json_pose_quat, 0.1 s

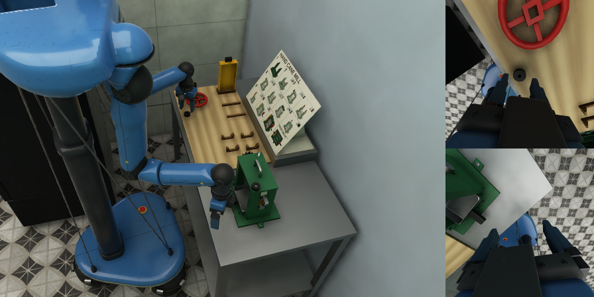R 290 -390 143, 0 0 -100, -64 -77 0, 94. L 401 276 65, 0 0 -100, 72 -69 1, 48. Base. Camera -37 -1017 1253, 31 61 -73, 92 -39 6
{"right": {"position": [0.290, -0.390, 0.143], "rotation": [0.000, 0.940, -0.342, 0.001], "gripper": 0.094}, "left": {"position": [0.401, 0.276, 0.065], "rotation": [0.003, 0.919, 0.393, 0.002], "gripper": 0.048}, "base": [0.000, 0.000, 0.000]}

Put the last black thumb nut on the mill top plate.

{"left": {"position": [0.401, 0.276, 0.055], "rotation": [0.000, 0.918, 0.397, -0.002]}}
